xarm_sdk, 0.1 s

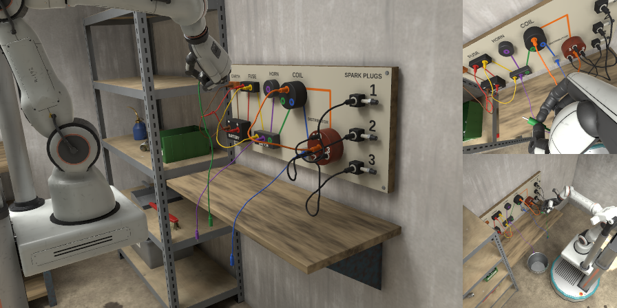R 476 111 1206, -5 82 -57, 80 -31 -51, 0, tips 25 53 155, 27 78 157, 9 64 89, -15 61 79, -31 60 72. Base. Camera -118 -1049 1315, 49 83 -26, 85 -52 -7
arm.set_servo_cartesian([475.9, 111.2, 1206.2, -138.3, -39.8, 39.1])
arm.set_gripper_position(0)
arm.move_thumb(25.0, 52.7, 154.9)
arm.move_index(26.6, 77.9, 157.1)
arm.move_middle(9.2, 63.8, 89.2)
arm.move_ring(-14.7, 61.4, 79.5)
arm.move_little(-31.4, 59.5, 72.0)
base.move(0.0, 0.0, 0.0)

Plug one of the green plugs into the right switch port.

arm.set_servo_cartesian([471.5, 130.4, 1156.0, -136.3, -37.6, 30.8])
arm.move_thumb(28.4, 77.9, 140.0)
arm.move_index(31.1, 53.3, 140.7)
arm.move_middle(9.2, 63.9, 89.2)
arm.move_ring(-15.0, 61.8, 79.3)
arm.move_little(-30.8, 59.5, 72.0)
base.move(0.2, 0.0, 0.0)
